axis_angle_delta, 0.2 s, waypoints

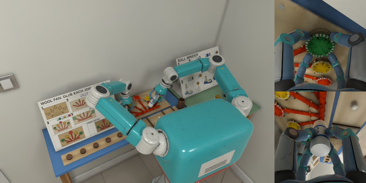R 427 34 922, 11 38 -92, -83 54 12, 26, tips 0 -20 123, 20 0 123, 0 19 123, -20 0 123. L 491 212 839, 0 -1 -100, 21 98 -1, 51, tips 0 32 123, 32 0 123, 0 -33 123, -32 0 123. Base. Camera -418 555 1834, 69 -32 -65, -41 -91 2

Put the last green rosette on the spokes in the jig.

right position: 0.0 0.0 0.0; gripper: 1.3; thumb: 0.0 1.0 -0.4; index: -1.6 0.4 -0.7; middle: 0.0 -1.9 -1.0; ring: 1.7 0.4 -0.8
left position: 0.0 0.1 -0.8; rotation: -0.04 0.61 -0.79 0.5; gripper: 3.7; thumb: 0.0 -0.1 0.0; index: -0.3 0.0 -0.1; middle: 0.0 0.3 -0.1; ring: 0.3 0.0 0.0
base: -0.1 0.0 0.0
